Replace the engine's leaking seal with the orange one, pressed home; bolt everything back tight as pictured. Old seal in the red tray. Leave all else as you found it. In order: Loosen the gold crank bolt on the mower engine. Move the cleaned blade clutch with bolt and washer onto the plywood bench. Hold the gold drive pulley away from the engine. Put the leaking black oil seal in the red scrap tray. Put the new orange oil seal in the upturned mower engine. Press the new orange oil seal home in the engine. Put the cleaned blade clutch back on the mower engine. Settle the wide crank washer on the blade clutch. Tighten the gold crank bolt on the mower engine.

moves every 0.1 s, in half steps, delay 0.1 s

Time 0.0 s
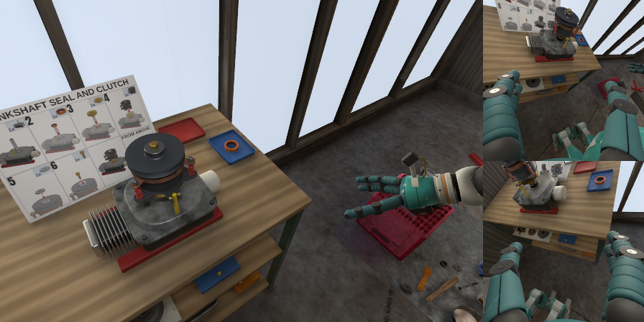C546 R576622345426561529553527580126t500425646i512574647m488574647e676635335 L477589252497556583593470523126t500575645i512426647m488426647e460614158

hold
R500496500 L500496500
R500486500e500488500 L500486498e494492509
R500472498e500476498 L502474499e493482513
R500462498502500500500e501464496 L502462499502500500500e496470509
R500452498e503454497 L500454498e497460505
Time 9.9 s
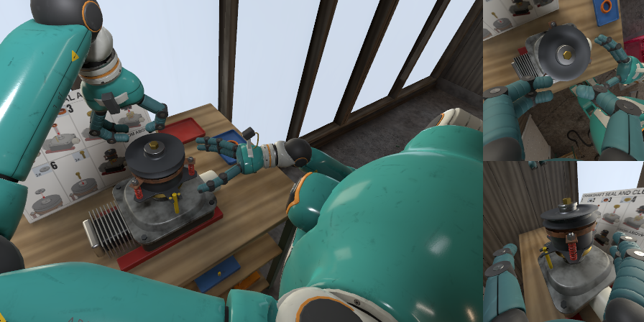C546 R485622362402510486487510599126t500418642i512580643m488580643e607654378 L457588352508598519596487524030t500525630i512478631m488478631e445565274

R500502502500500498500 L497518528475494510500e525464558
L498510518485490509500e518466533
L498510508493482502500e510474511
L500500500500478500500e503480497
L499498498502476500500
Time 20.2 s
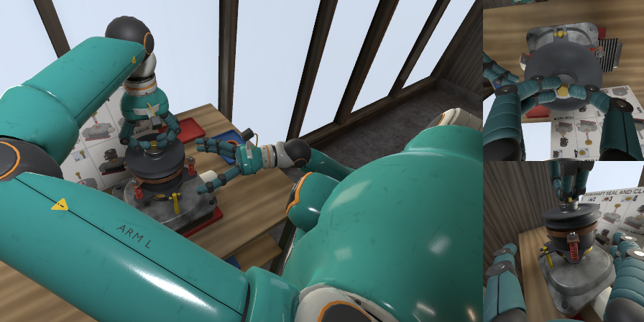C546 R485622362402511486487510599126t500418642i512580643m488580643e606654378 L459607363501600500407501462015t500516629i512488630m488481630e451554289

L500500502500606500500t500504500m500500501
L500500500500606500500m500501500e500504502
L500500498500608498500t500499500
L500500500500608498500t500499500
L500500500502606499500
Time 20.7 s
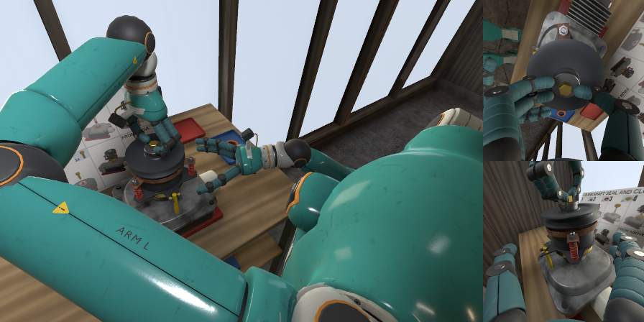C546 R485622362402511486487510599126t500418642i512580643m488580643e606654378 L459607363500600499418501558026t500522629i512480630m488479631e451557290

L500500500502606500500
L500500500500608500500
L500502500500608500500
L500500500500606498500
L500500500500606498500
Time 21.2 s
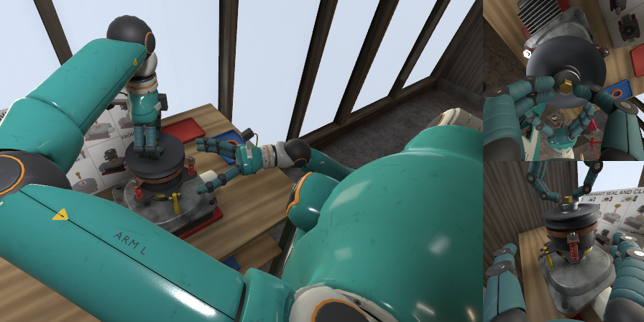C546 R485622362402511486487510599126t500418642i512580643m488580643e606654378 L459607363500600500505500600026t500522629i512480630m488479630e450560290

L500500500500608500500
L500500500502608500500
L502500500502606499500
L500500500500606498500
L500500500500606500500
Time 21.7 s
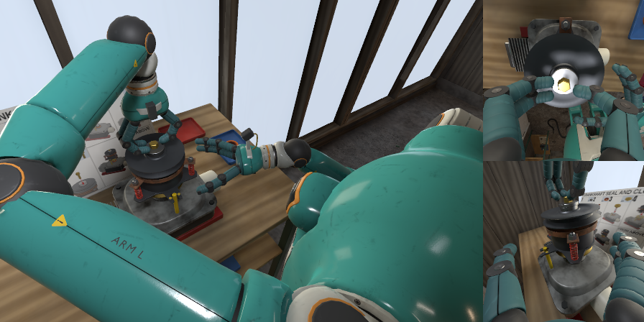C546 R485622362402511486487510599126t500418642i512580643m488580643e606654378 L459607363500600500587500549026t500522629i512480630m488479630e450562290

L500502500500608500500
L500502500500608500500e500500500
L500500500500606498500
L500498500500606498500
L500500500500600498500
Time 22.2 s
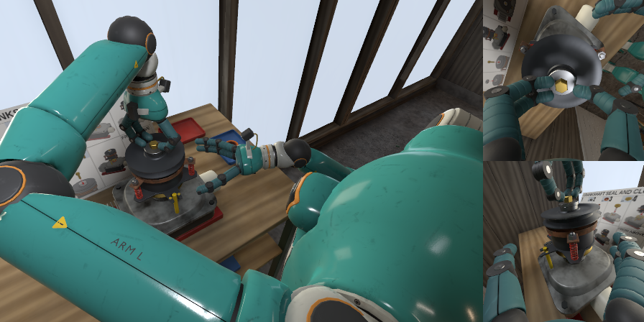C546 R485622362402511486487510599126t500418642i512580643m488580643e606654378 L459607363500600500588500453026t500522629i512480630m488479630e450563290

L500500500502562500500
L500500500500522500500
L500500500500504500500
hold
Lt500496500i500504500m500504500
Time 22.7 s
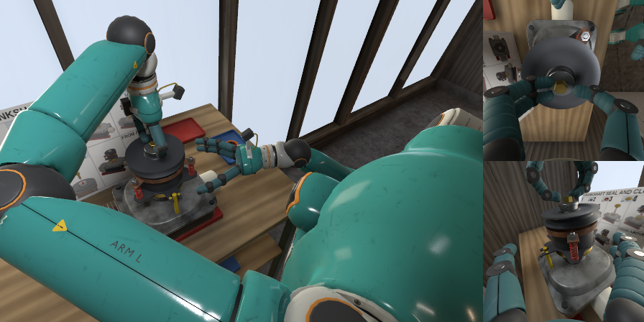C546 R485622362402511486487510599126t500418642i512580643m488580643e606654378 L459607363500600500556500417026t500522629i512480630m488479630e449564290

L498500500500498500500t500495500m500505500
Li500505500m500505500
L500500500500498500500t500497500i500505500m500505500
L500500500500496500500t500497500i500505500m500505500
Li500499500m500505500
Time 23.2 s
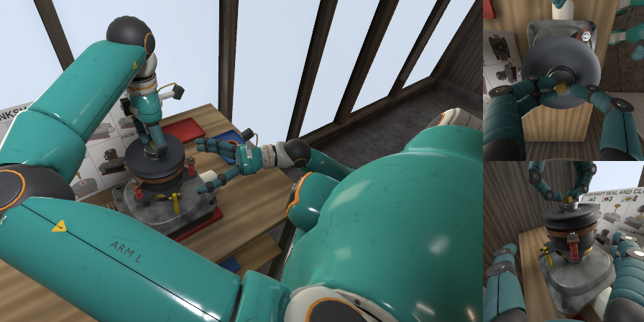C546 R485622362402511486487510599126t500418642i512580643m488580643e606654378 L459607363500600500557500418016t500517629i512484630m488484630e449564290

L500500500500498500500t500497500i500499500m500505500
L500500498500498500500t500496500m500500499
L502500499500498500500t500496500m500499500
L502500500500498500500t500500499i500501499m500502498
L500500500500490500500t500498497i500504498m500506497
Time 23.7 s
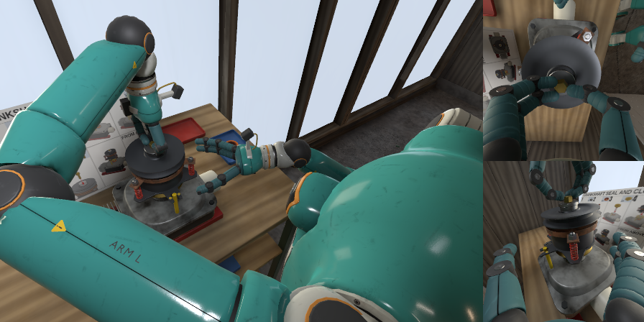C546 R485622362402511486487510599126t500418642i512580643m488580643e606654378 L459607363500600500559500419011t500513630i512484631m488486631e449564290

L500500500500454500500t500496496i500506497m500508496
L502500500500416500500i500505498m500507497
L502500500498398501500t500496498
L500500500498394501500t500495498i500505498m500507497
L498500500500394500500t500494497i500506498m500508497
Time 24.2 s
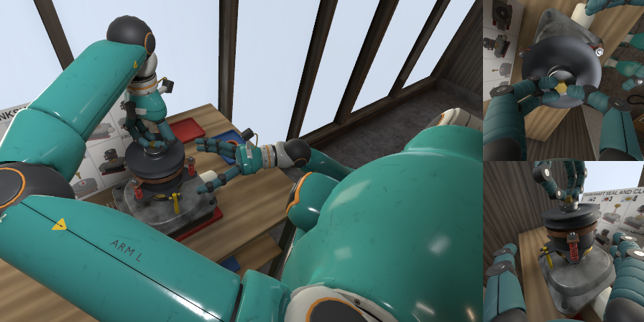C546 R485622362402511486487510599126t500418642i512580643m488580643e606654378 L459607363500600500592500460010t500513629i512485630m488488631e450563291

L499500498500394500500t500493496i500507497m500508496
L499500498500392502500
L499502498500392502500e501486496
L497502495500394502500
L497502495498394500500
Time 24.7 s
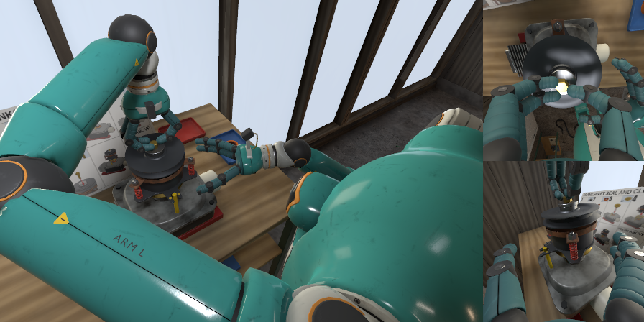C546 R485622362402511486487510599126t500418642i512580643m488580643e606654378 L459606363500600500583500556009t500514629i512485630m488489631e450561290

L497502495498394500500m500502499
L498502493498394501500m500501500
L498502493498392501500
L498502491498392500500
L498502491500392500500i500505497
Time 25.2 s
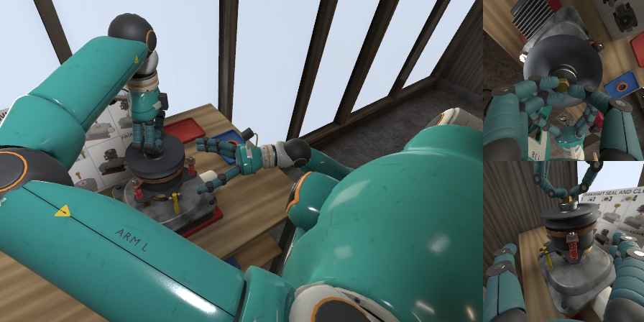C546 R485622362402511486487510599126t500418642i512580643m488580643e606654378 L459606364500600500498500600007t500514629i512486630m488495627e451559291

L498504491498394501500
L498504491498394501500
L500504490498394500500i500504498
L500504490498392500500e500486492
L500504490498394500500
